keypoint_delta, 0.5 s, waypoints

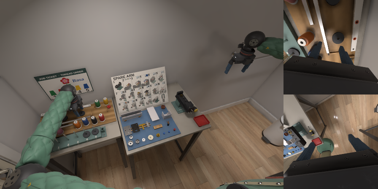R 613 532 716, 0 100 0, 99 0 13, 110. L -454 798 582, 1 100 -1, 7 1 100, 56. Base. Camera 1722, 0 73 69, 100 0 0

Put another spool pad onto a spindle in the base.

R500500500 L486534526499499502499500502 B500500500
